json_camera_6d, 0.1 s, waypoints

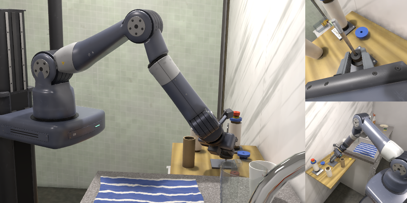R 249 166 1240, 44 46 77, 82 13 -55, 27. Base. Camera 476, 1 -98 -21
{"arm": {"position": [0.249, 0.166, 1.240], "rotation": [0.355, -0.879, 0.318, 0.823, 0.132, -0.552], "gripper": 0.027}, "base": [0.000, 0.000, 0.000]}

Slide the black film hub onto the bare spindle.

{"arm": {"position": [0.247, 0.190, 1.246], "rotation": [0.369, -0.867, 0.335, 0.823, 0.138, -0.551], "gripper": 0.023}, "base": [0.000, 0.000, 0.001]}
